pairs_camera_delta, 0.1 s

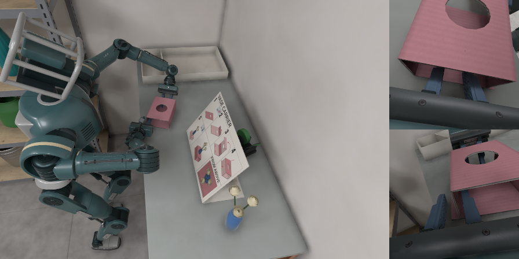R -255 -53 1329, 14 -55 82, 99 16 -6, 26. L -169 -136 1441, -17 98 -1, -98 -17 8, 30. Base. Camera 1018, 6 -66 -75

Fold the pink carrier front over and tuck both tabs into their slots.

R: position x=+0 y=+3 z=-4 rotation rx=-0.1 ry=-0.1 rz=+0.0 | L: position x=-1 y=+1 z=+5 rotation rx=+0.8 ry=-0.1 rz=+0.1
